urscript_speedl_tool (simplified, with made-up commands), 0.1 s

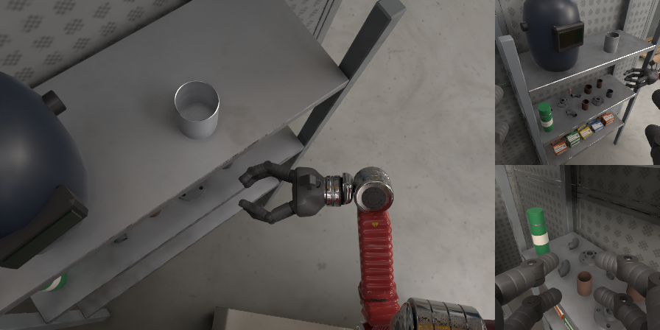R 90 912 207, -96 29 2, 2 0 100, 31, tips 19 -23 147, 18 23 147, -18 23 147, -18 -23 146. L -157 539 -332, -5 37 93, 100 0 5, 126, tips 18 74 147, 18 -74 147, -18 -74 147, -18 74 147. Camera 1197, 9 96 28, 100 -10 0

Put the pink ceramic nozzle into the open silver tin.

right: speedl(in_tool([-0.080, 0.050, 0.218, -0.35, -0.06, 0.14]), a=5)
right: rq_move(193)
right: set_thumb([0.000, 0.000, 0.000])
right: set_index([0.000, 0.000, 0.000])
right: set_middle([0.000, 0.000, 0.000])
right: set_ring([0.000, 0.000, 0.000])
left: speedl(in_tool([0.000, 0.000, 0.000, 0.00, 0.00, 0.00]), a=5)
left: rq_move(0)
left: set_thumb([0.000, 0.000, 0.000])
left: set_index([0.000, 0.000, 0.000])
left: set_middle([0.000, 0.000, 0.000])
left: set_ring([0.000, 0.000, 0.000])
